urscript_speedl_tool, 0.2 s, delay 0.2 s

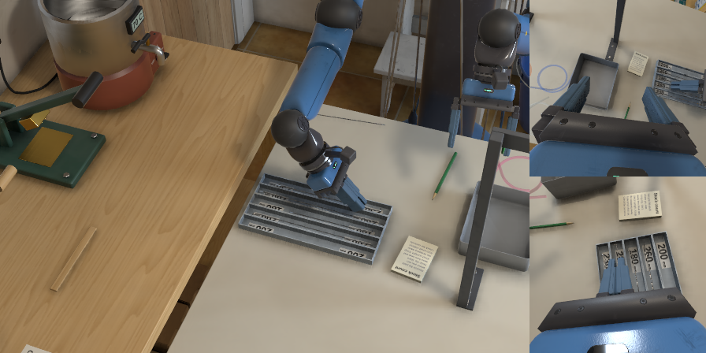R 114 1404 1158, 59 78 -23, -37 0 -93, 4. L 345 1256 1170, -17 78 -61, -96 0 27, 94. Camera 1453, -4 75 66, 100 5 0

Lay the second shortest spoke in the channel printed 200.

speedl(in_tool([-0.025, -0.163, -0.033, 0.04, -0.07, -0.05]), a=5) # right
rq_move(196) # right
speedl(in_tool([0.000, 0.000, 0.000, 0.00, 0.00, 0.00]), a=5) # left
rq_move(0) # left
